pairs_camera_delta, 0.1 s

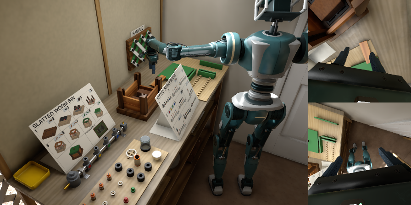R 750 -576 1614, 1 80 59, 100 0 -1, 110. L -14 -234 1694, 3 79 61, -31 -57 76, 61. Base. Camera 1835, -1 -80 -59

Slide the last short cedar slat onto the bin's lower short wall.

R: position x=+0 y=+0 z=+0 | L: position x=+10 y=+3 z=+25 rotation rx=-0.4 ry=-7.5 rz=-4.9 | base forward=+0 left=+0 turn_left=+0.0
